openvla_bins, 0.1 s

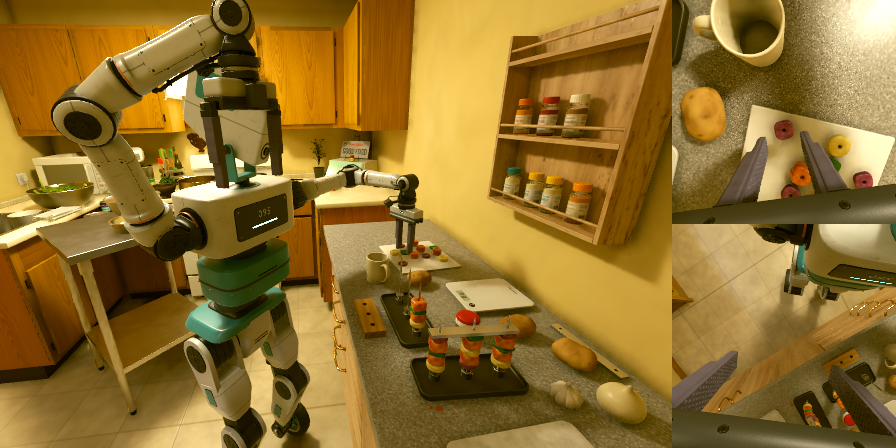R -163 -96 589, 2 94 33, 54 -29 79, 128. L 267 94 1192, 2 94 33, -55 -27 79, 46. Base. Camera 1487, -2 -94 -33

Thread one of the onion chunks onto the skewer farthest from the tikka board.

128 128 128 128 128 128 255 128 129 128 128 128 128 92 128 128 128
